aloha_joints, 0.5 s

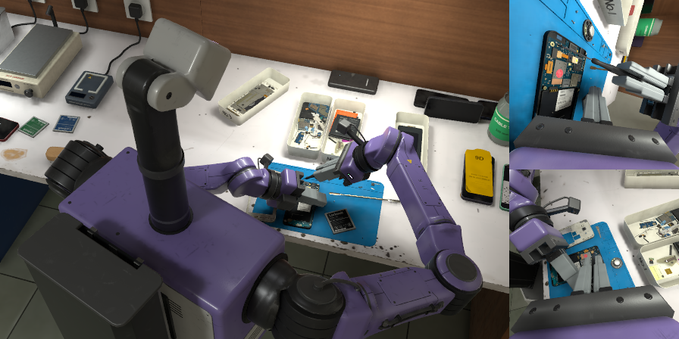R joints 68 36 104 86 90 77 -85, 520 -19 74, -15 69 -71, 98 21 0, 7. L joints 21 31 127 117 10 49 87, 481 -43 33, 57 -67 -47, 24 -41 88, 0. Torso joints 613. Base. Camera -346 -445 1165, 54 39 -75, 58 -81 0
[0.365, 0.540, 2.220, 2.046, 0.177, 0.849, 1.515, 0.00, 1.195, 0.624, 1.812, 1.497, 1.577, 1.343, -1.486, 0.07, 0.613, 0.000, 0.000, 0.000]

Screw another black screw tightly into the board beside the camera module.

[0.365, 0.540, 2.220, 2.046, 0.177, 0.849, 1.515, 0.00, 1.188, 0.622, 1.809, 1.491, 1.577, 1.338, -1.491, 0.00, 0.613, 0.000, 0.000, 0.000]
